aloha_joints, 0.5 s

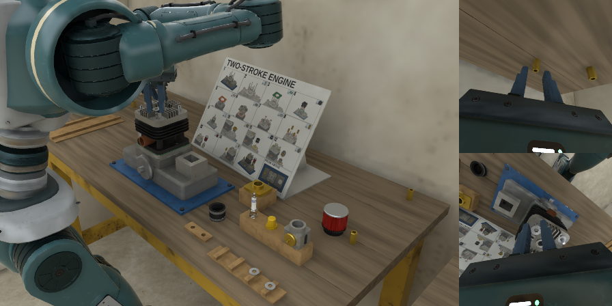R joints 94 11 -96 115 92 -84 -122, 305 27 230, 0 0 -100, -71 70 0, 19. L joints 68 49 -93 57 -114 44 49, 614 471 58, 42 21 -88, -46 89 -1, 29. Torso joints 434. Base. Camera -236 -821 619, 61 65 -46, 73 -68 0
[1.186, 0.850, -1.624, 0.988, -1.995, 0.773, 0.859, 0.26, 1.644, 0.187, -1.669, 2.006, 1.600, -1.464, -2.124, 0.17, 0.434, 0.000, 0.000, 0.000]

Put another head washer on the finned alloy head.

[1.186, 0.850, -1.624, 0.987, -1.995, 0.773, 0.859, 0.26, 1.610, 0.179, -1.699, 1.983, 1.565, -1.443, -2.136, 0.00, 0.434, 0.000, 0.000, 0.000]
